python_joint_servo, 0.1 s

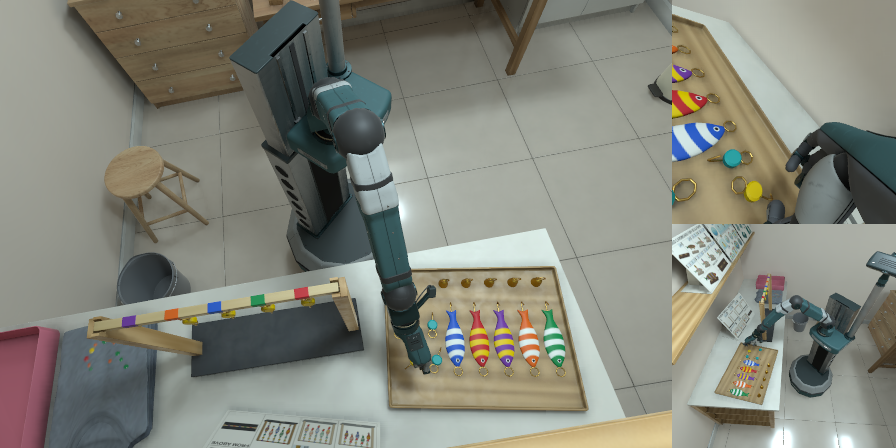R joints 36 48 92 3 -2, 593 -365 871, -2 -1 -100, 83 -56 -1, 23, tips 16 20 106, 17 73 108, 6 44 74. Torso joints 648. Base. Camera 566 -494 1908, -32 26 -91, 79 61 -10
arm.servo_j([0.622, 0.843, 1.607, 0.051, -0.031])
arm.gripper.move(0.023)
arm.move_thumb(0.016, 0.020, 0.106)
arm.move_index(0.017, 0.073, 0.108)
arm.move_middle(0.006, 0.044, 0.074)
torso.move(0.648)
base.move(0.000, 0.000, 0.000)

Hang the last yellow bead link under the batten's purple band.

arm.servo_j([0.623, 0.914, 1.524, 0.058, -0.049])
arm.gripper.move(0.024)
arm.move_index(0.017, 0.074, 0.108)
arm.move_middle(0.006, 0.044, 0.075)
